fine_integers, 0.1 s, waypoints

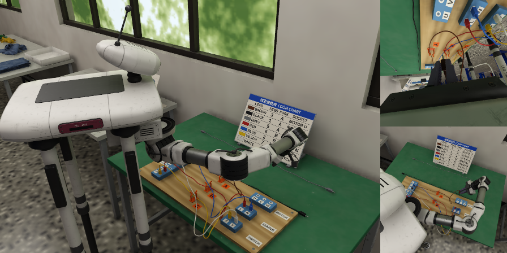R 662 -53 207, -54 36 -76, -54 -84 -1, 12. Base. Camera 116 -1170 1080, 18 86 -48, 97 -23 -5
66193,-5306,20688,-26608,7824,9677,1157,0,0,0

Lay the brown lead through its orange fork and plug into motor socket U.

66421,-5909,15649,-26245,7707,10273,0,13,6,0
